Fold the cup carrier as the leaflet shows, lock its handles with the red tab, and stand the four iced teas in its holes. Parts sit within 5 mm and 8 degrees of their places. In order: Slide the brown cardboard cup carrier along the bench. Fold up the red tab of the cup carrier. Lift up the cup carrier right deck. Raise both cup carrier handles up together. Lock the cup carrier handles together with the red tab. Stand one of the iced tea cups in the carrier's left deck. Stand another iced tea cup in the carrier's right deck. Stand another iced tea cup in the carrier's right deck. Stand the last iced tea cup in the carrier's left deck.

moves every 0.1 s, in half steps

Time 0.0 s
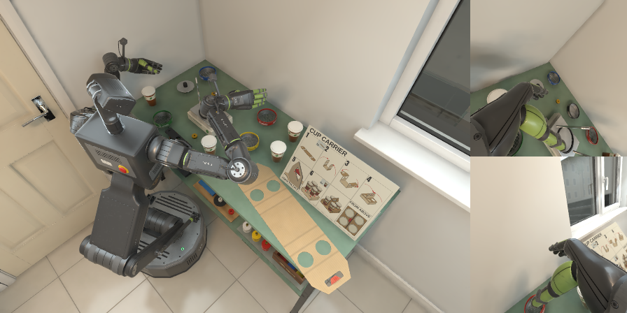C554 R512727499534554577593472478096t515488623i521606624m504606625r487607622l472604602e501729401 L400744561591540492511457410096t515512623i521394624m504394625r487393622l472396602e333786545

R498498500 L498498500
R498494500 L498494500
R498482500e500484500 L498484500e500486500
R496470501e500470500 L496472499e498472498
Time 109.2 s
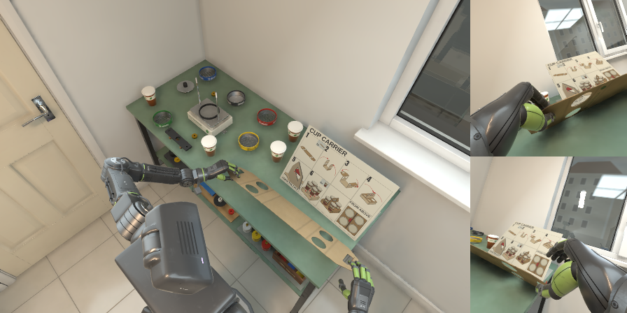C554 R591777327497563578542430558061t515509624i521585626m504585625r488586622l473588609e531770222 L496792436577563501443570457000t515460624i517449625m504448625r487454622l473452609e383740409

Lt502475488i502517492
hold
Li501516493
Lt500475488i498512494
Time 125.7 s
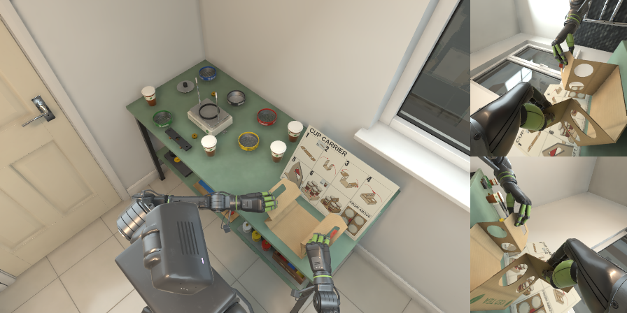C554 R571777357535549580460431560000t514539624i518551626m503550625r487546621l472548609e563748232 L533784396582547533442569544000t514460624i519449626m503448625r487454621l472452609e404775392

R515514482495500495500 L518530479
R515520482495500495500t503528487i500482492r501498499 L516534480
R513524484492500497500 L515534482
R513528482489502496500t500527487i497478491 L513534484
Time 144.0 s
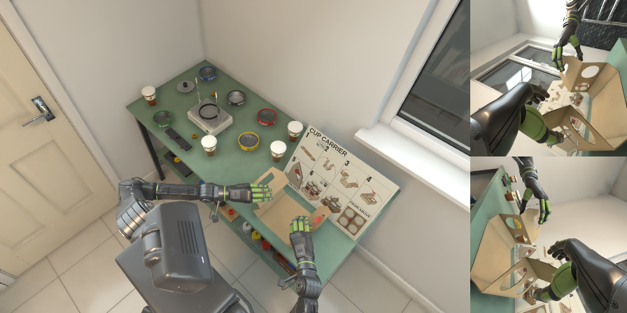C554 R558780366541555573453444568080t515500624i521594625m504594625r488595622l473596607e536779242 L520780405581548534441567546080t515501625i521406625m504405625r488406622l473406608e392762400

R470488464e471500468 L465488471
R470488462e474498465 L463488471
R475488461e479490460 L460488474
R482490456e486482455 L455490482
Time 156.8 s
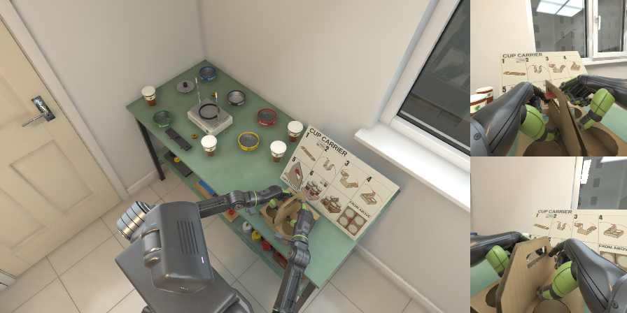C554 R555795396482562576560445558046t513506625i515590625m506544574r490540566l478539560e522789275 L549795403575563481439555442034t512487625i515420626m506457571r490460564l479461557e424784381

R491502503500502502500t503505500i500491500m500500497r500500498l500500498 L506502491500500500500t504500500i501499500m500500497r500500497l501499498
Rr500500497l501500497 Lt504504500i501496500m500500497r500500497l501499498
R493500503t503504500i501495500m500500497 Lt504506500i501495500m500500497r500499498l500499498
Rt503502500i501499500m500500497r500500497l501501497 Lt504507500i501494500m500500499
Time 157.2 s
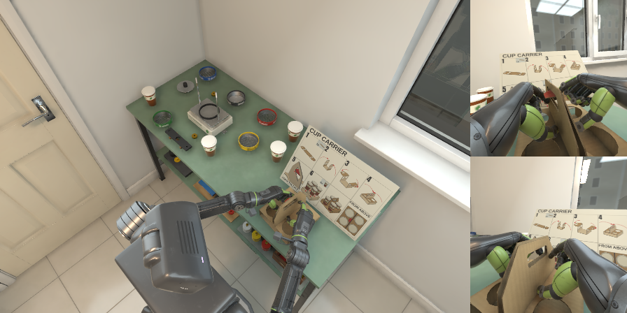C554 R555796396483563576560446558042t512507624i514585625m506544572r490540563l479539557e521789275 L549795403575564482439555443033t511486624i514419625m506456568r491460560l479460555e425785380

R495500503500500502500t503500500i501501500m500500497r500501498 Lt504508500i501494500m500500501r499499501l500500501
R496500499495500505500t503499500m500500499 L501500496493502505500i501495500m500500503r499500502l500501502
R501502496490502510500i501502500r500501501l500500501e495502507 L498502502490502512500i501496500m500500503r500500503l500501503
R505502493487504516500m500500502e503500507 L495504505487502516500t503507500m500500503
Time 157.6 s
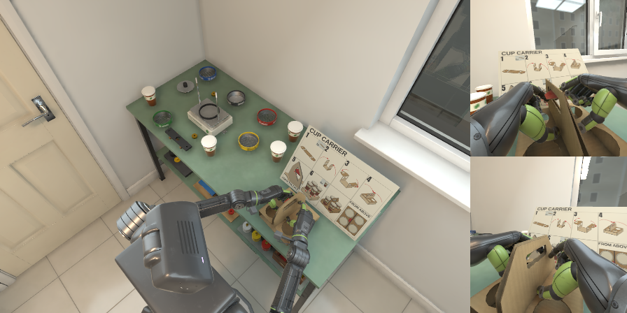C554 R555796395481565574563450560044t513506624i515586625m506544569r490541562l479540556e520790276 L549795403572566479437550441039t514489624i515413625m506457570r490460562l478460556e425784382

R508502489484506520500t502499500m500500502r500500502l500499502e509498504 L492506509484504520500t502507500i500498500m500500504r500500502l500500502
R508502487484506520500t501498500i500502500m500500504r500499503l500499503e516494503 L492504509484504521500t500508500i500498500m500500504r500500502l500500502
R506504491484504520500r500499503e519494506 L495504507484504520500r500500502
R503502494490502512500r500500502e515496505 L498504502490502512500t498507500r500500502
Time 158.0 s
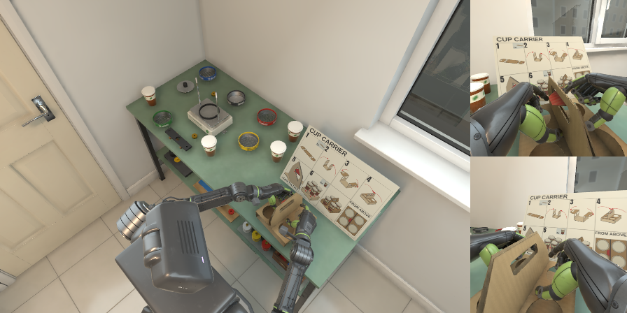C554 R556797393474570567571467562046t515505624i515588625m506543573r490540565l479539559e523789277 L548797405561572468429533438046t517494624i515411625m506457574r490459565l478460559e427781388

Rm500500501 Lt497505500
Lt496505500l501501501
L498498498
Lt496504499
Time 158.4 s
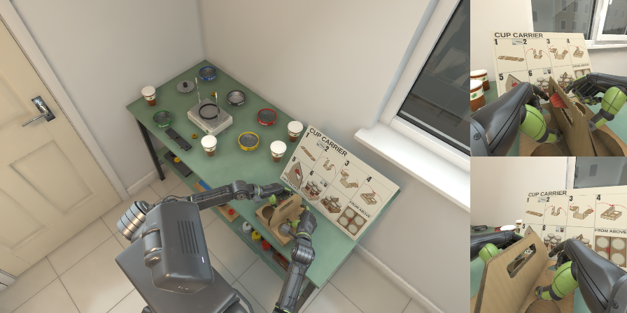C554 R556797393473570566572469562047t515504624i515589625m506543574r490540566l479539559e524789277 L548797405559573467428530438048t517496625i515411625m506457574r490460566l479461560e427780388

Lt495504499
hold
Lt495503499
L498500500500500500500
R498500498495502505500e508498501 L498502500495502503500t495502499
R498502498490502510500e522494504 L500504500490502508500
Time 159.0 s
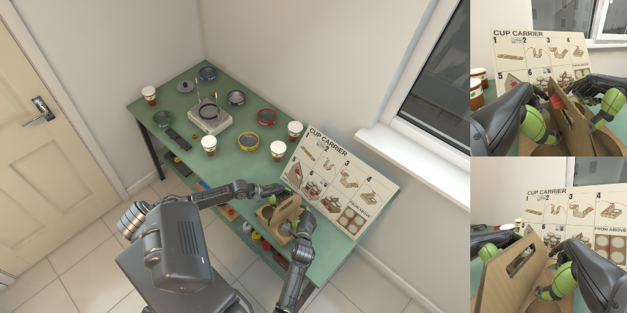C554 R556798393471571564573473563047t515504624i515589625m506543574r490540566l479539559e524789277 L548797404558573464427527437048t515496624i515411625m506457574r490460566l479461560e428780389

R500502500487502516500e530490505 L500506500485504514500
R500504500484504520500e533486508 L502506498483504517500
R500506498482504519500e535484508 L502506498483504517500
R498506498483504517500e537484509 L501506496485504518500t497502500
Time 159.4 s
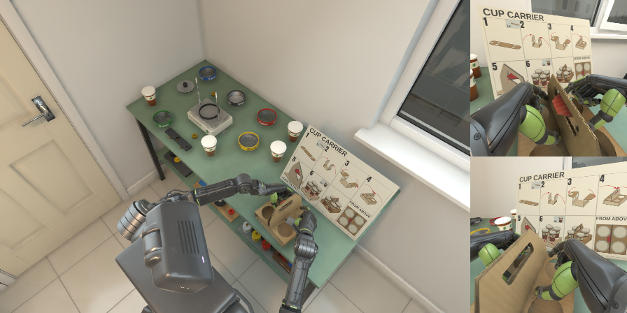C554 R556799393463574556577491563047t515504624i515589625m506543574r490540566l479539559e531786278 L548799404547574453423509437048t513497624i515411625m506457574r490460566l479461560e432777393

R498504500487504514500 L501504496487504514500
R498502502492502511500 L503502494492502509500
R495502503495500505500 L505502493495502505500t499501500
R493500505498500502500 L506502491
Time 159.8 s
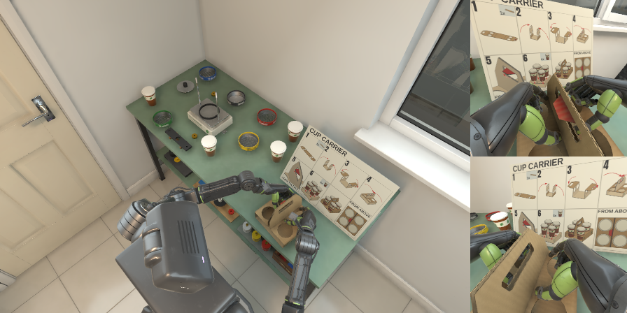C554 R555801393459574553579500562047t515504624i515589625m506543574r490540566l479539559e534784281 L549800403541574447421500438050t513498624i515411625m506457574r490460566l479461560e435775395

R493500505 L503502492t500499500
R495498505 L503500492t501499500
R495498503e508496501 L503500492t501498500
R495498505e512492500 L503500492
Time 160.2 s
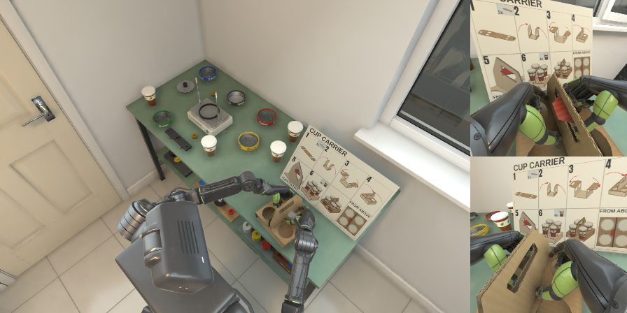C554 R555801394459574553579500562047t514504624i514589625m506543574r490540566l479539559e534784281 L549800402541574447421500438049t513498624i515411625m506457574r490460566l479461560e436775394

R493498505e512492500 L506500491t501497500
R491500506i501501501e512494500 L506500489
R491500506i502501501e508498503 L506500489t502497501
Rt503500501 L506498487t503497501
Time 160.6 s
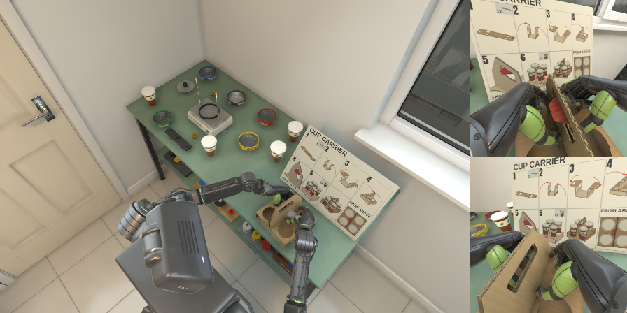C554 R555801395459575552579500561047t513505624i513589626m506543574r490540566l479539559e537783281 L550800402541575448421499438049t512497624i513410625m506457574r490460566l479461560e437775394

R491498504i503501500 Lt503497501
Lt504496501
Rt504499500 Lt505496501i503501501
Ri503501500
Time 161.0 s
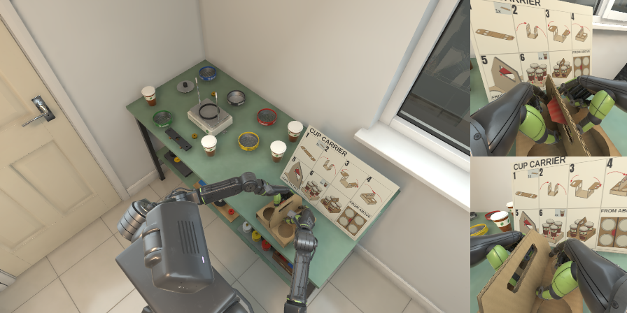C554 R555801395459575552579500561047t513505625i514589625m506543574r490540566l479539559e537783281 L550800401540575447421499438049t513496624i514410625m506457574r490460566l479461560e437775394

Rt505499500 Lt506496501
L504498491t505496500i503502500
hold
Lt505496500
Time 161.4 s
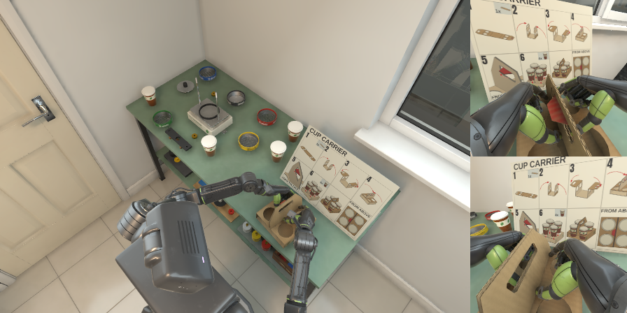C554 R555801395459575552579500561047t514505625i515590625m506543574r490540566l479539559e537783281 L550800401540575447421499438049t514497624i515410625m506457574r490460566l479461560e437775394

Rt505498500 L504498491499500496500
R491496504506500503500 L504498491495500493500
R491498504509500508500 L504498491493500493500
R491498504513498508500 L504500491492500490500t504495500i502503501
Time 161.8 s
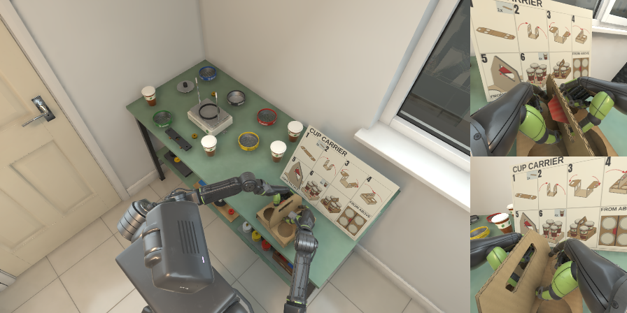C554 R554801395457571555579500561047t514504624i515589625m506543574r490540566l479539559e537783281 L550800401542572445421499439049t515496624i515410625m506457574r490460566l479461560e436776394

R491498503513498508500 L504498491490500490500
R491498503511500508500 L504498491490498490500i502504501
R491496504511500508500i502500501 L506496491492498490500
R491496504509498508500t506498500 L506496491493500493500
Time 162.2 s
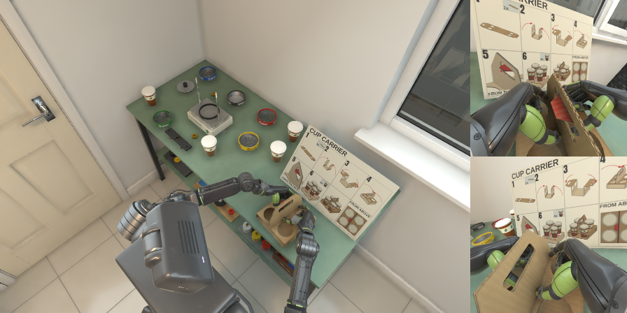C554 R554801395454565560579500561048t514504624i515590626m506543574r490540566l479539559e536784278 L550800401546566441421500438048t514496624i515410626m506457574r490460566l479461560e435777393

R489496504507498505500 L506496489493500493500t505495501
R489496504507500505500 L504496489491500492500l500499500
R489496506509500508500l500500501 L504496489491502492500
R489496506509498508500t505500499 L504496489491502492500
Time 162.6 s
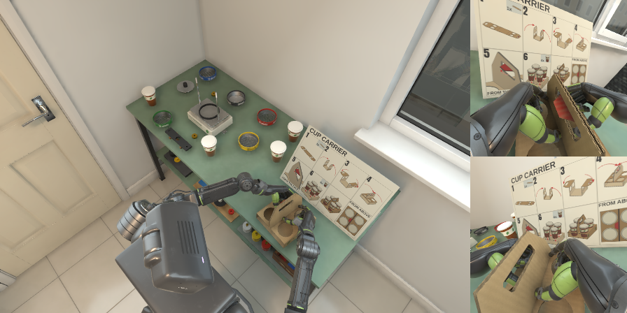C554 R555800395452561563579500561049t515503624i515590626m506543574r490540566l479539559e536784277 L550799401548562439421500438046t513495624i515411626m506457574r490460566l479461559e435777392

R489498506509498506500i502499500 L506496487489500492500i503502500l499500500
R489498506507498505500t506501500 L506498487489500492500
R487498506505498505500i503498500 Ll499500501
Rt506502501 Li503502500
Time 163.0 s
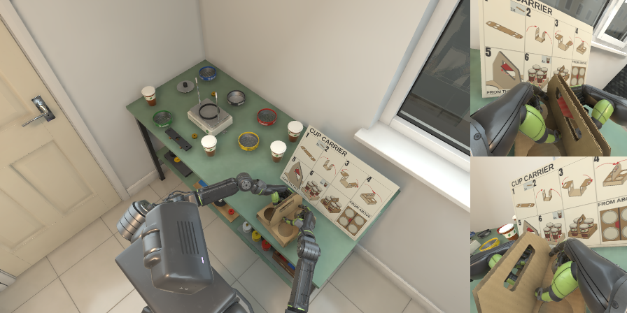C554 R555799395450558565579500561050t515503624i515591625m506543574r490540566l479539560e536784277 L550799402551559437422500438046t513495624i515411625m506457574r490460566l479461559e434777392

Rt506502500i503497500
Rt505502500
Rt505503501i502496501
R489500506t505503501 L504498487t505497500i502501500
R489498504500498502500 L504498491
R492500501498498500500i503495501 L501498496496502497500t505498500
R494500499496500497500t504503500l501500500 L495496503498502498500i502501501
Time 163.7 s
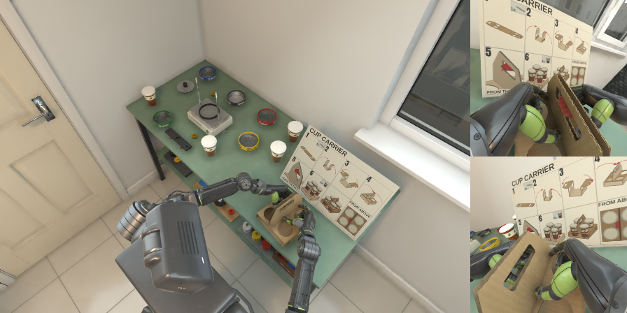C554 R555799395450559564579500561049t516504624i515591625m506543574r490540566l479539560e536784277 L550799402550559437422500438046t514494624i516411625m506457574r490460566l479461559e434777392

R494500497496500497500t503503500 L493494507496502497500t505499500
R496498497i501496500 L488490508491500494500
R499498496498500500500t498500500 L484488507486500489500t503500500
Rt497498500 L481484503479500484500t499502501i498499500
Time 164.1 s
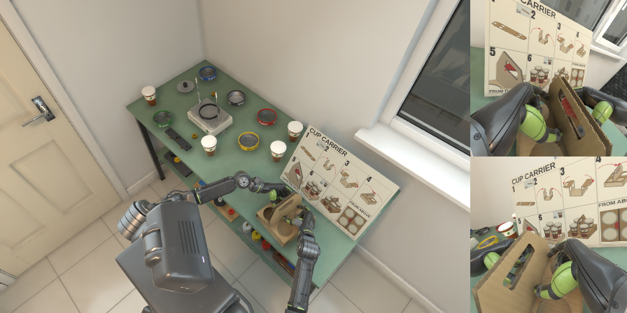C554 R554800394451561563579500561043t518506624i517586626m506543574r490540566l480539560e536784277 L548797403552553433421500439044t518493624i517412626m506457574r490460566l478461560e432777392

R498498498t497498500i498503499 L482484499475500481500t497502500l501500500
Rl499500500 L486484499475500479500t497502500
Ri498503500 L488486498473500479500
L489486496473500479500
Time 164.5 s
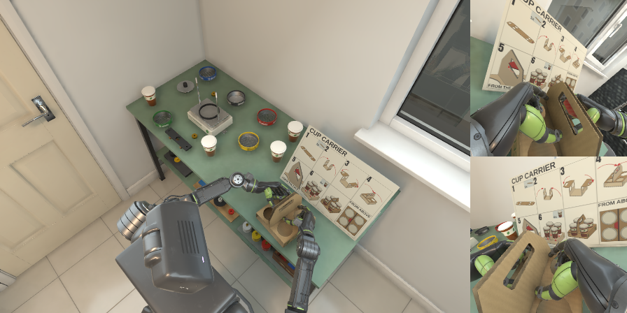C554 R554800394451561562579500561047t515505624i516589625m506543574r490540566l479539560e536784277 L545793403558531425421500439047t515495625i515411626m506457574r490460566l479461560e431781388

L491488494477500482500
L495492493482500487500
L502494490489500492500
L504498491495500495500
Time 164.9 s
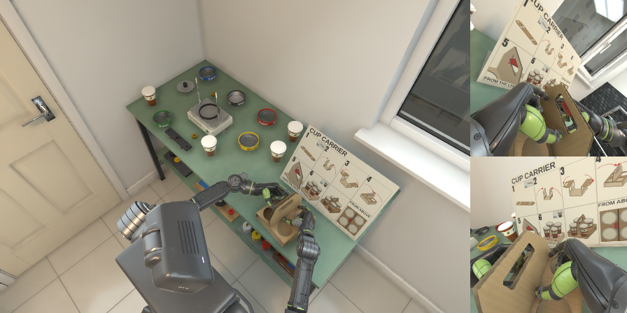C554 R554800394451561562579500561047t515504624i515589626m506543574r490540566l478539560e536784277 L544791402561514422421500439047t515495625i515411626m506457574r490460566l479461560e432783383

R498500500 L506500491496500497500
R498500502 L504500491
R496498501 L504498491
Rl501500500 L506498489498500498500
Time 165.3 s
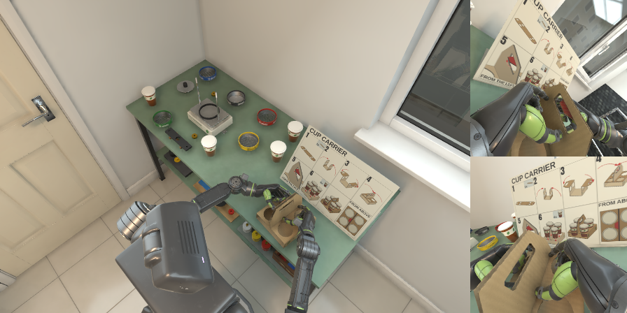C554 R554800395451561562579500561047t515504624i515589626m506543574r490540566l478539560e536784277 L545791401561512422421500438047t515496624i515411626m506457574r490460566l479461560e433784382

R495500503 L506498489
R493500503 L506500489i500500499
L506500487498500500500
R493502505 L507500485
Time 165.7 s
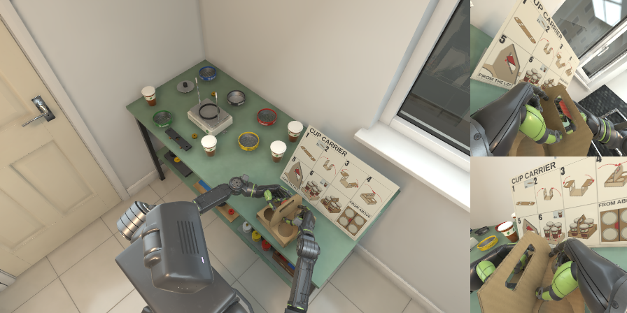C554 R554799395451561562579501561047t514504624i514589626m506543574r490540566l479539560e536784277 L545791400561510422421500438048t515496624i515411625m506457574r490460566l479461560e433784381

Ri501501500 L507500485i500499500l500500499
R491502504t502501501
Rt502502501
Rt503502501
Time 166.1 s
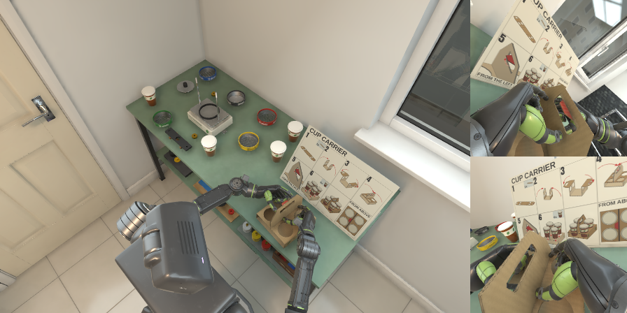C554 R554800395451561562579501561048t513503624i514588626m506543574r490540566l479539560e536784277 L546791399562510422421500438048t515496624i515411625m506457574r490460566l479461559e434784381

hold
Rt504502500i501502499 L506500489
Li500499501l500500501
Rt505502500 L506500487
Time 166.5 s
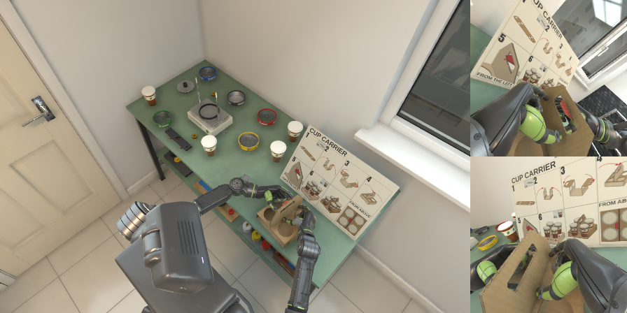C554 R554800395451561562579501561048t513504624i515589625m506543574r490540566l479539560e536784277 L546791399562510422422500438048t515496624i515411626m506457574r490460566l479461559e434784381

R491500504500500498500i502502500 L507500485t500498500
Rt505502500 L507500485t501498500
R491500506t505502500i502501501 L506500487
Rt505502500 L506500487
